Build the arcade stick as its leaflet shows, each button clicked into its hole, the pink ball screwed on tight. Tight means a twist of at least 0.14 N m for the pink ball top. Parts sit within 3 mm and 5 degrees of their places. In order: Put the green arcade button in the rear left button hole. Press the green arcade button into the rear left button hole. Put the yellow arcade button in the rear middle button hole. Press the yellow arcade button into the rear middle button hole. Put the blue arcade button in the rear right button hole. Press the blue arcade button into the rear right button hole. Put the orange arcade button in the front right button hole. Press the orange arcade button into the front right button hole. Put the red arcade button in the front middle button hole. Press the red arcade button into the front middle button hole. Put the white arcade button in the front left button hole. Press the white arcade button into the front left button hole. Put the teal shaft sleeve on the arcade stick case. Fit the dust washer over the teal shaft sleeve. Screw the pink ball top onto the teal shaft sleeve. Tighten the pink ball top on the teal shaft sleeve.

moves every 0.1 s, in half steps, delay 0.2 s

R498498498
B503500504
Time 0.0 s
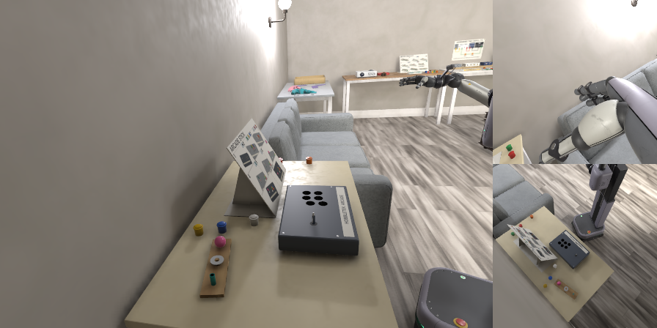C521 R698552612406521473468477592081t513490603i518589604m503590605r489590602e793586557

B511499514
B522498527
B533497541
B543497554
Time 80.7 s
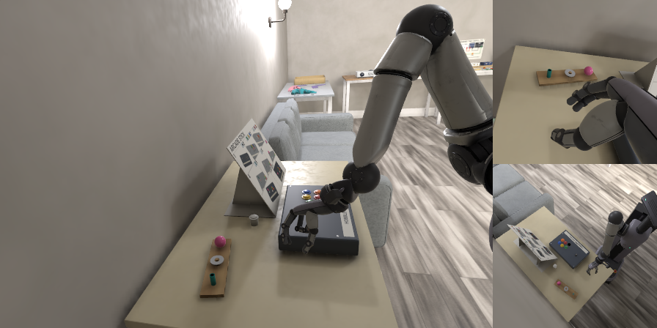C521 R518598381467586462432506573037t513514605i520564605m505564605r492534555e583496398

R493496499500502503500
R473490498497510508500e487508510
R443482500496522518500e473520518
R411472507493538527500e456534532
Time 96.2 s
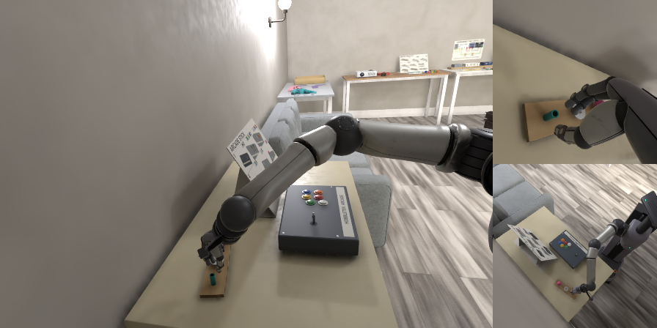C521 R470615389496600496439501579025t513520604i519558606m506558605r492534555e550546406

hold
hold
hold
R503498500
hold
R503496500
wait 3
R496514504
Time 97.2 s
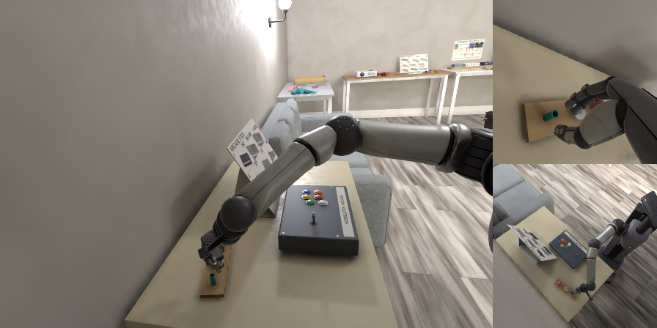C521 R470615389496600496439500579025t513520604i519558606m506558605r492534555e550545406

R490530510
R487546513
R486552511t500503500i500494499m500496500
R490550507t500504500
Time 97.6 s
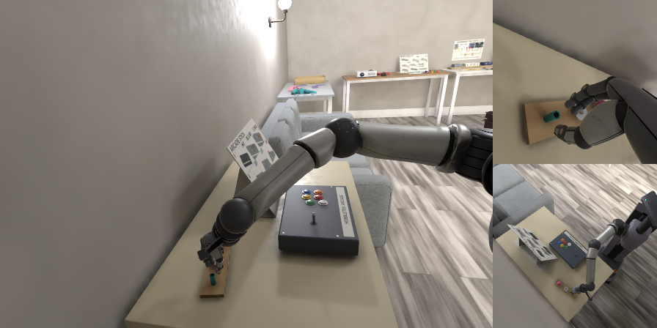C521 R468619390496600496439500579025t513520604i519558606m506558605r492534555e549548405

R494542503i500494500m500495500
Rt500504500i500496500m500495500
R501514499i500496500m500495500
Rt500503500i500495500m500495500
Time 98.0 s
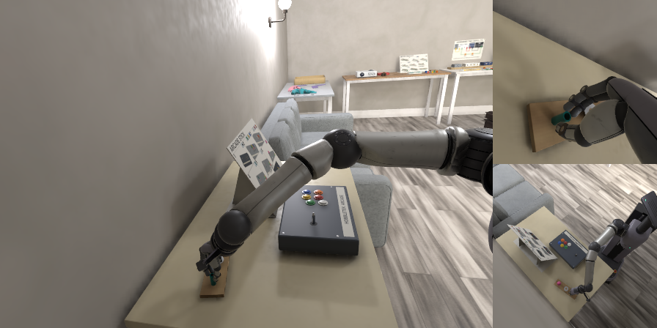C521 R467626391496600496439500579015t513525604i520551605m506552605r492534555e548553403

Rt500503500i500495500m500495500
Rt500504500i500495500m500495500
Rt500502499i500499499m500499499
Rt500506498i499498498m499498498r500500499
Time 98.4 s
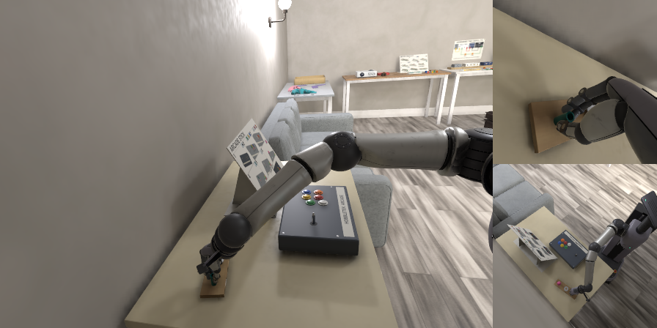C521 R467626391496600497439500579008t513527605i520547606m506547606r492534555e548554403

Rt501511497i499496498m499496498r500500497
Rt501511497i499495498m500496498
Ri499494498m500495498
R501492499i499493498r500500498
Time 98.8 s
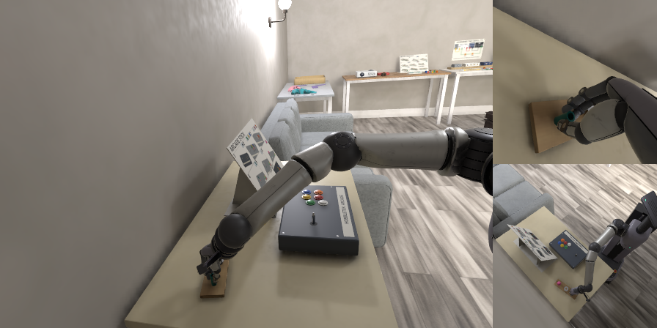C521 R467627391496600496439500579006t513529604i520548605m505547605r492534553e548554403

R501482499r500500498
R501466499r500500498
R501448499
R513438504r500500498
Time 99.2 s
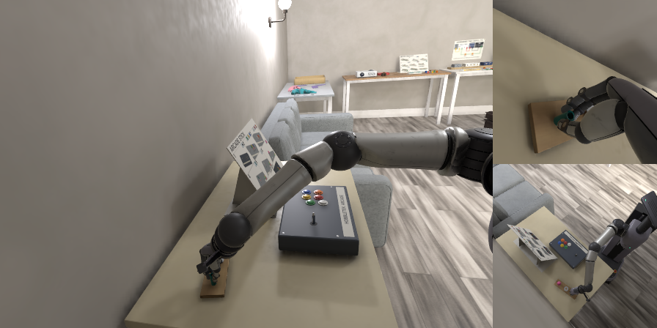C521 R467625391496600496439500579006t513528604i521547605m505547605r492534550e548553403

R531436514
R559440529503498500500
R587450546t501510497r500501499
R609458556
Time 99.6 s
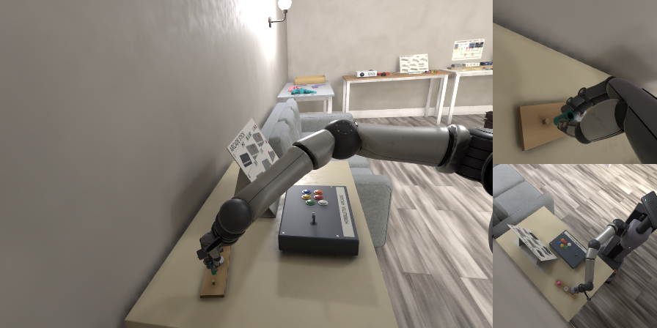C521 R470616393496600497439500579006t513528604i521547605m505547605r492534549e551545409

R621466560501498499500
R627470563501498499500
R630470563503498500500r500501499e590468608
R628470564e598482605
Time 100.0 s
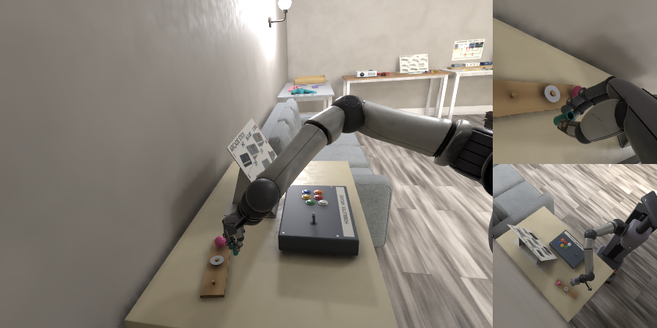C521 R487610402495600498438499578006t513528604i521547605m505547605r492535548e561535425

R628472564503498500500
R627472563
R627472563
R627472563501498499500
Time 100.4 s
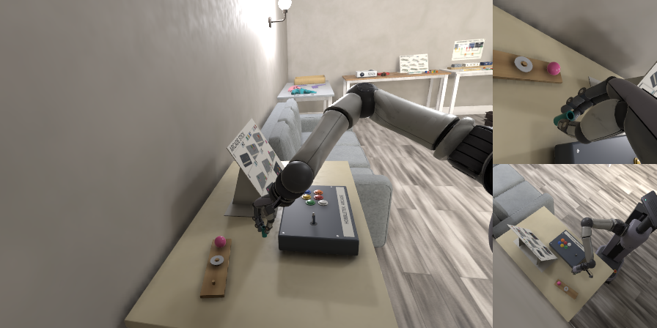C521 R507605413495600499437497577006t513528604i521547605m505547605r492536547e577533441

R628472564
R624476560503498500500
R616482554
R597496541501498499500e624680523
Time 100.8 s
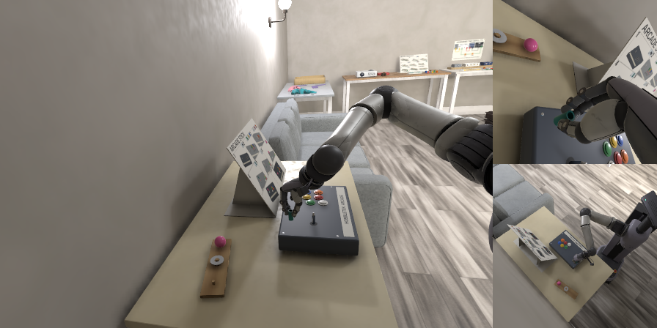C521 R526601423494600500436497577006t513528604i521547605m505547605r492536547e599543455

R572516530
R545524520503500497500
hold
hold
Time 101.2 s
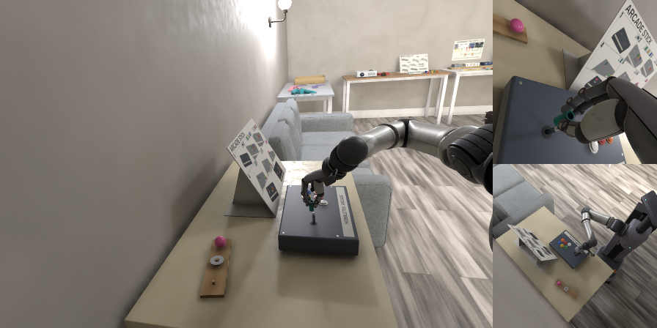C521 R539602429494600500435496576006t513528604i521547605m505547605r492536547e616567458

hold
hold
R501500499t502510497i498493497r500501500
hold
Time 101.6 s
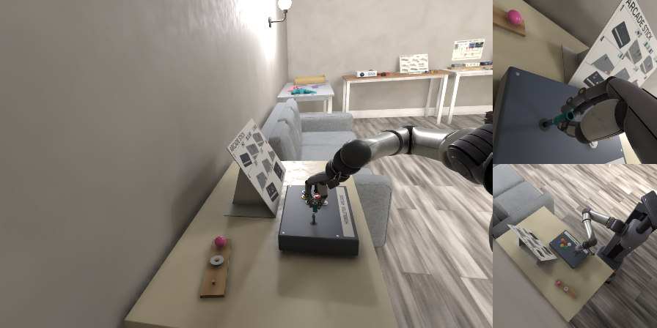C521 R540603430495600501436496576006t513528604i521547605m505547605r492536547e618569457

hold
R499502501497500503500
R497506506494500506500
R497508508
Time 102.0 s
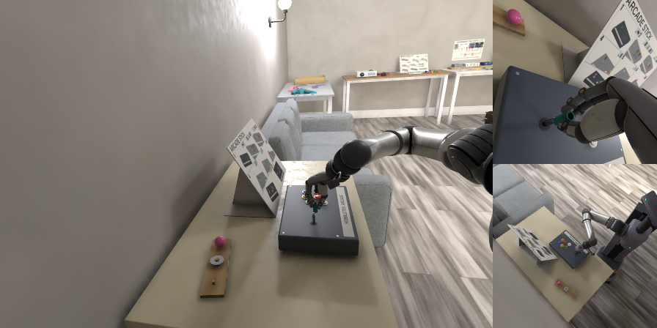C521 R540603430495600501436496576006t513528604i520546605m505547605r492536547e618570457

R499510510
R499510510
R499510507
R499514504
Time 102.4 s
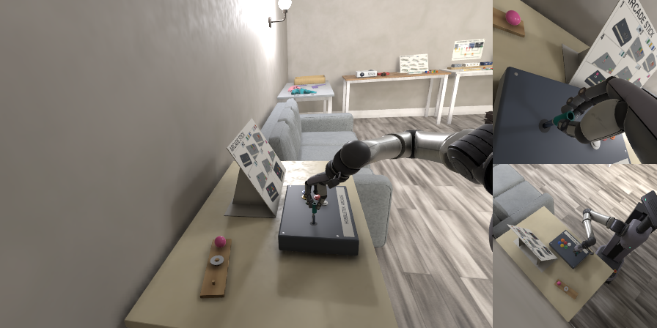C521 R540605431493600499436496576006t513528604i520546605m505547605r492536547e621573456

R500518500
R500524497
R500528497
R500530497
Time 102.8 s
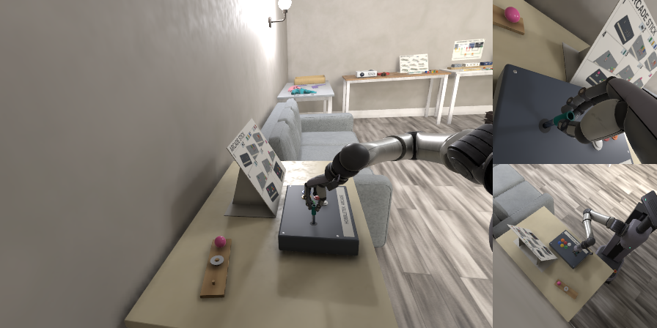C521 R540607432493600498436496576006t513528604i520546605m505547605r492536547e622574456

R500532497
R500530497
R501524499
R501516499
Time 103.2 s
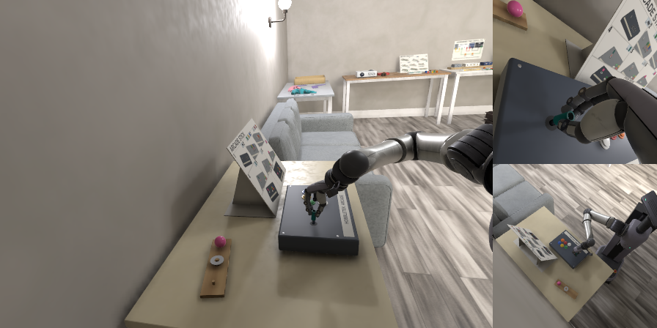C521 R540612432493600499436496577006t513528604i520547605m505547605r492536547e622574456

R501508499
hold
hold
hold
